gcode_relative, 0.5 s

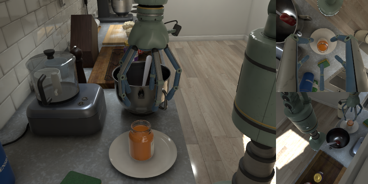R 208 485 195, 2 5 -100, -46 89 4, 101, tips 0 -57 192, 55 -18 191, 34 46 191, -33 46 191, -54 -17 191. Camera -150 862 507, 62 -60 -50, -71 -71 -2

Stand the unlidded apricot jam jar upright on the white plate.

M2
